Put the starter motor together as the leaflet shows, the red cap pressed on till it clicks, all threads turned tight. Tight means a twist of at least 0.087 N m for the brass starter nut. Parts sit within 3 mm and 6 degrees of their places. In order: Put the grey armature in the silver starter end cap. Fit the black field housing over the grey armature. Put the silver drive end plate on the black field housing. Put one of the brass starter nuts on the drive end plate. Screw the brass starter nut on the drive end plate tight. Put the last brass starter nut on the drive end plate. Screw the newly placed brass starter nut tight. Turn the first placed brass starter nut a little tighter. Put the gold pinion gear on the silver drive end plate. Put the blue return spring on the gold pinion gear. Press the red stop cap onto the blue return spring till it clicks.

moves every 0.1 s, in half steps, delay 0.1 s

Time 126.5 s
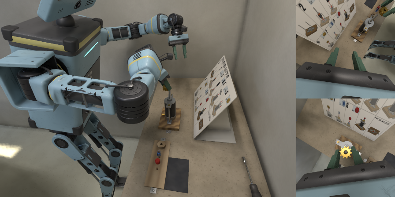C535 R512616444539589522549500413036e480571355 L536607504508586450401500485043e466578567

R512504508
R507504504
R503506500
R500510500
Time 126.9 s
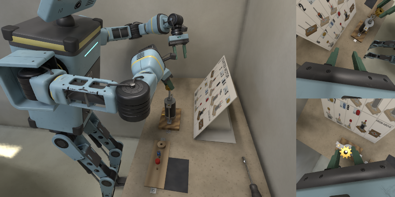C535 R514617445539589523549500413036e480572357 L536607504508586450401500485043e466578567

R500512500
R500512500
R500508500
hold
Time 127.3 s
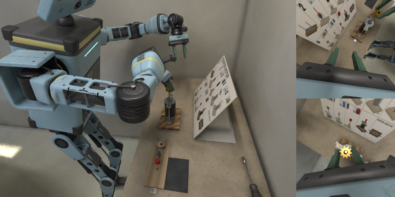C535 R514620445539589523549500413036e480573357 L536607504508586450401500485043e466578567

hold
R500524500
R500546500
R500550500
